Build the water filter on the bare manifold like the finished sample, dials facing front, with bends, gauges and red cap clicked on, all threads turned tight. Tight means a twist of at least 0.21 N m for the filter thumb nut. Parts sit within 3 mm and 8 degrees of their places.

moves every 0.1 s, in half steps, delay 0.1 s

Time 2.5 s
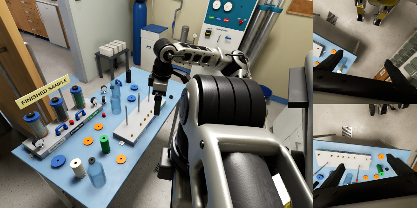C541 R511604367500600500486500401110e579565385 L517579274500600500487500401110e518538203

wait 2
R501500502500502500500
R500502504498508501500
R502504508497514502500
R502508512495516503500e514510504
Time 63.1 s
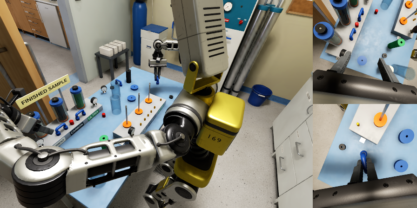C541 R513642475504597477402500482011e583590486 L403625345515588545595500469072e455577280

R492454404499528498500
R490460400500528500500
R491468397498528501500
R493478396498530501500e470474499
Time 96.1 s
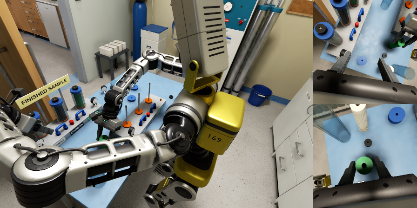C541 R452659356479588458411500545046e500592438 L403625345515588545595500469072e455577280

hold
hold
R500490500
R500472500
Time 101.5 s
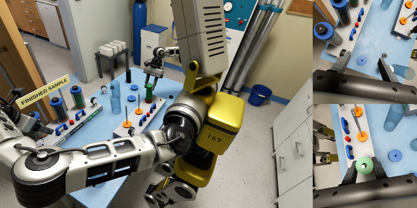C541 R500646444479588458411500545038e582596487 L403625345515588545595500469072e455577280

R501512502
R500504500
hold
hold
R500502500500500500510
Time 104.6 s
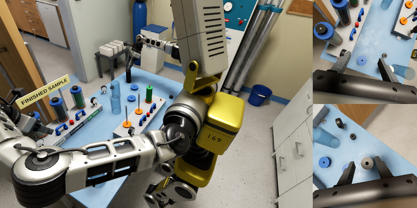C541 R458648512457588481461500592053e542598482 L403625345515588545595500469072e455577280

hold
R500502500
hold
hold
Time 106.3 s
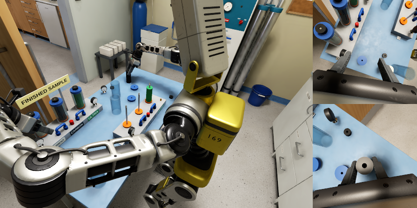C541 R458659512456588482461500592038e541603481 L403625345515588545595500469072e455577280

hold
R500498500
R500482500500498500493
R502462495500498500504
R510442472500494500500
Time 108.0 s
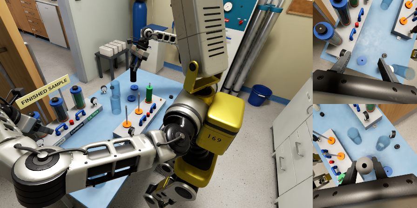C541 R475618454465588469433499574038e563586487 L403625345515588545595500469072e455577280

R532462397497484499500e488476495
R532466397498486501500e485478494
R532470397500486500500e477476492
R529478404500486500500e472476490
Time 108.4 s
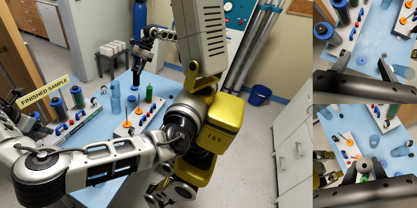C541 R482611431469588465425499566038e560581485 L403625345515588545595500469072e455577280

R524488416497488499500e472482490
R517504445497490499500e484492495
R509516475
R503512494500498500500
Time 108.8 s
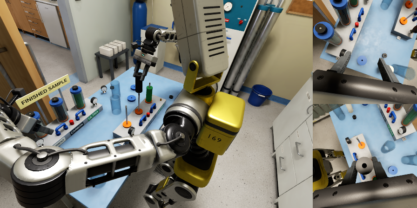C541 R486611418471588462421500561038e556578484 L403625345515588545595500469072e455577280

hold
R500500500
hold
R498502501
R498504501
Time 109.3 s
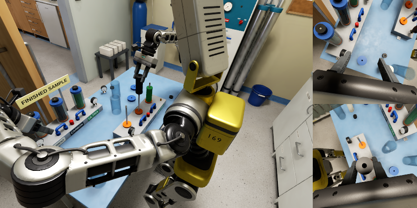C541 R486612418472588462420500561038e556579484 L403625345515588545595500469072e455577280

R498506501
R500508500
R500510500
R500510500
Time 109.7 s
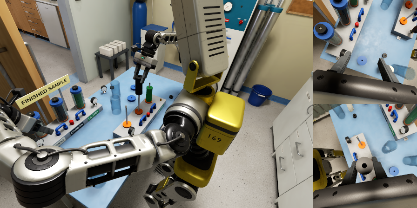C541 R486613418472588462420500561038e556579484 L403625345515588545595500469072e455577280

R500510500
hold
hold
hold
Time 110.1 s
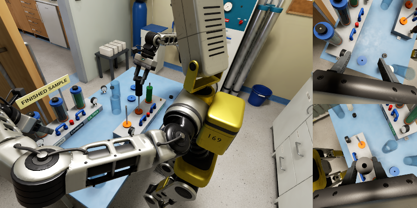C541 R486615418472588462420500561038e556580485 L403625345515588545595500469072e455577280

R500514500
R500534500
R501560502
R501578502
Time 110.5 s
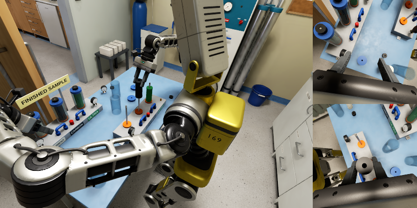C541 R486622418472588462420500561038e556583485 L403625345515588545595500469072e455577280

R500588500
R500588500
R502578499e502524503
R502564499
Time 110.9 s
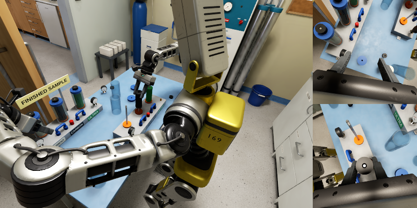C541 R486641418472588462420500560038e556591486 L403625345515588545595500469072e455577280

R500540500
R500520500
R500508500
R500502500
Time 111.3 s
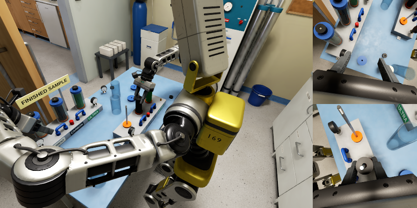C541 R486647418471588462420500561038e556593486 L403625345515588545595500469072e455577280

hold
hold
R500502500500500500510
hold
hold
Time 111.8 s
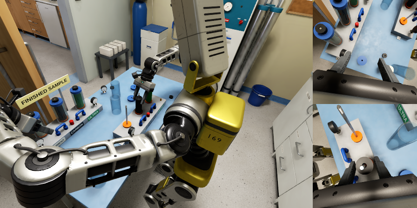C541 R486647418471588462420500561048e556593486 L403625345515588545595500469072e455577280

hold
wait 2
R500482500 L512508493500502500481
R501460502500502500500 L530520483500504500500
R499434510500510500500 L552534471500508500500
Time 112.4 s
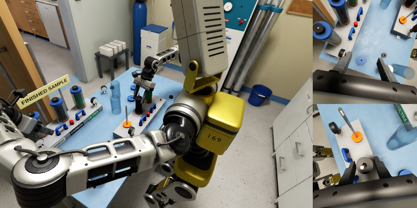C541 R486643418471588462421500561048e556591486 L406627343515588544595500467053e457578277

R497418523500520500500 L573544462500510500500
R489418550500528500500 L581550457500512500500
R484430575500534500500 L583552456500512500500
R482446595500536500500 L580556458500512500500
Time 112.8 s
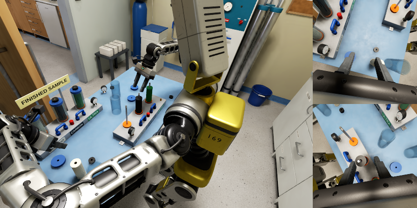C541 R484626428464588469434500576048e563586487 L423638334518588543591501460053e466586262

R482464604502536499500 L571554463499510498500
R480486605502534499500e536498503 L547546474499508498500
R483504597500532500500e528500501 L523534487
R487518567500524500500 L507518496
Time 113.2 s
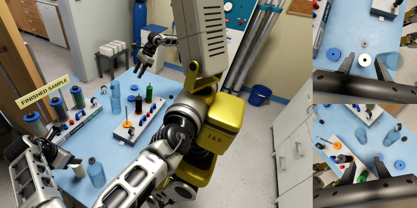C541 R481622451458588479456500590048e571586487 L433648328521588542589500455053e474593255

R493526533500516500500
R498518513
hold
hold
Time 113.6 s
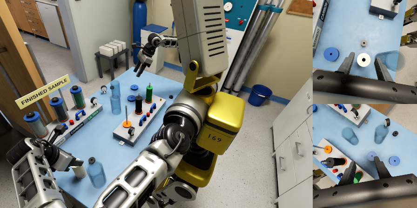C541 R480625455457588482463500593048e572587487 L434649328521588542589500454053e474593255

hold
L501512502
L501526502
L500536500
L500538500500500500495
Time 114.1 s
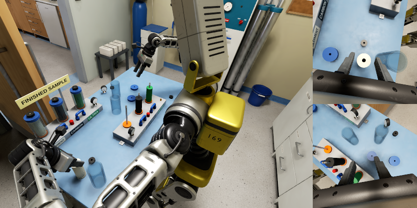C541 R480625455457588482463500593048e572587487 L434653328521588542589500454053e473593256

L500532500
L500524500
L500512500
hold
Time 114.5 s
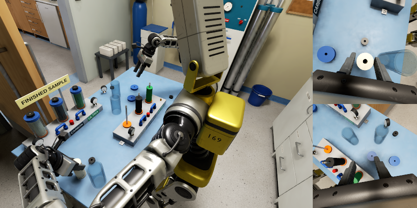C541 R480625455457588482463500593048e572587487 L434659328521588542589500454048e472593256

hold
L500500500500500500483
hold
hold
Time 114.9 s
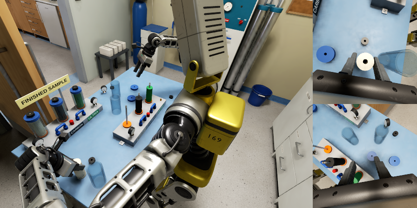C541 R480625455457588482463500593048e572587487 L434659328521588542589500454038e472593256

hold
L500496500
L500482500
L502462503
L509436516
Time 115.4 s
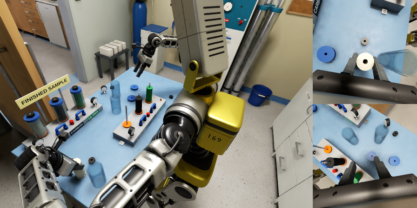C541 R480625455457588482463500593048e572587487 L434656328521588542589500455038e473593256

L517416531
L526412547
L536420560
L542428571
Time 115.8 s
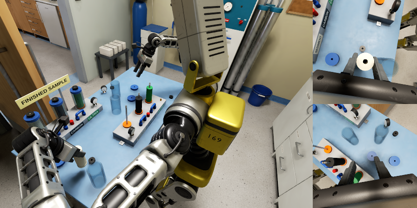C541 R480625455457588482463500593048e572587487 L438639336521589541589500455038e471590257

L546434575
L547438577
L549444580
L548448583
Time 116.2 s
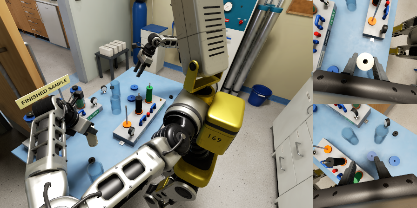C541 R480625455457588482463500593048e572587487 L449624352521589541589500454038e464582265

L549452585
L550456586e469448563
L553460587e474442569
L554464589e478444576
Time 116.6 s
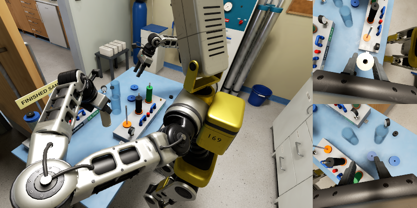C541 R480625455457588482463500593048e572587487 L460614371521589541589500454038e458571279

L551470588e481450581
L548482583e485460579
L543494572e491468571
L527510544
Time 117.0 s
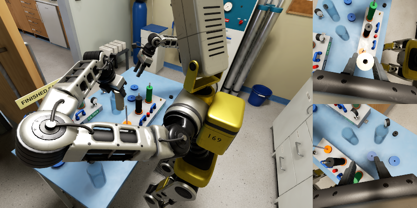C541 R480625455457588482463500593048e572587487 L472609390521589541589500454038e455561297

L511518519
R499500498 L502514503
hold
hold
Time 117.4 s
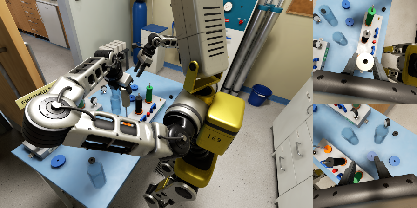C541 R480625455457588482463500593048e572587487 L474612394521588542589500455038e454561300

hold
L500502500
L498506501
L498510501
L500510500
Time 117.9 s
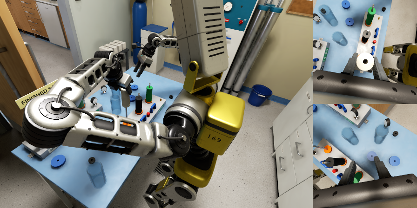C541 R480625455457588482463500593048e572587487 L474613394521588542589500454038e454561300

L500510500
L500510500
L500508500
hold
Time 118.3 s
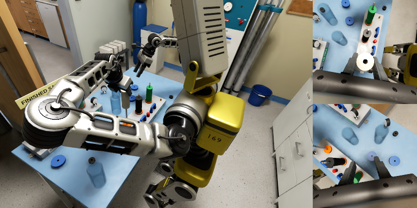C541 R480625455457588482463500593048e572587487 L474615394521588542589500454038e453562300

hold
hold
L500514500
L500534500
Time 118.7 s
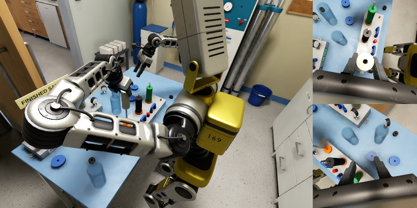C541 R480625455457588482463500593048e572587487 L474616394521588542589500454038e453563300

L500560500
L500578500e487522510
L500588500e486522512
L500588500
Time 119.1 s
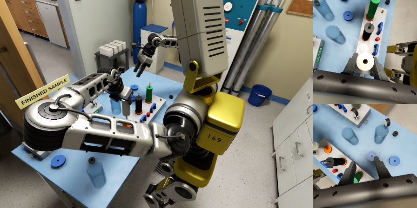C541 R480625455457588482463500593048e572587487 L474632394521588542589500454038e450567302

L500578500
L499564498
L499542498
L500522500
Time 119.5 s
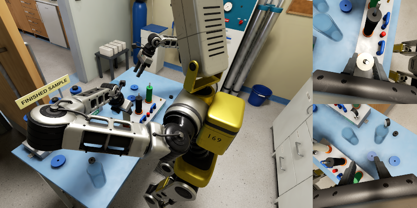C541 R480625455457588482463500593048e572587487 L474646394521588542589500454038e448573305

hold
hold
hold
L500500500
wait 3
L500500500500500500510
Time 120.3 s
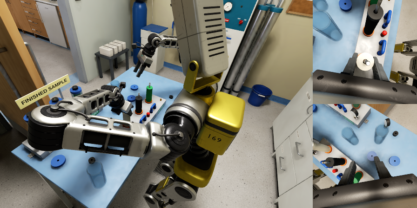C541 R480625455457588482463500593048e572587487 L474647394521588542589500454038e448573305

hold
hold
hold
hold
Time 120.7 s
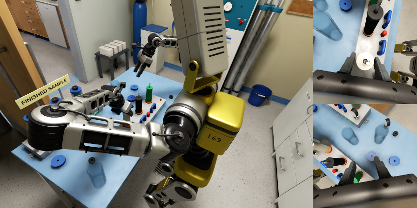C541 R480625455457588482463500593048e572587487 L474647394521588542589500454048e448573305

hold
hold
L500486500
L500466500
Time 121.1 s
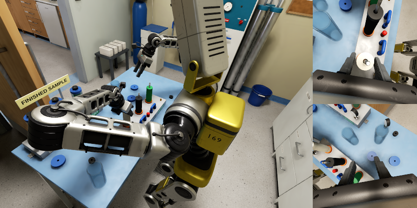C541 R480625455457588482463500593048e572587487 L474646394521588542589500454048e448573305

L497438504
L492418511500500500524
L482426529
L470452549
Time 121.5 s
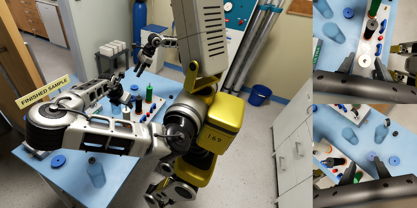C541 R480625455457588482463500593048e572587487 L472631397521588542589500455072e450568304

L458484569e494498563
L449510581e491512578
L446532585e490526581
L447546582
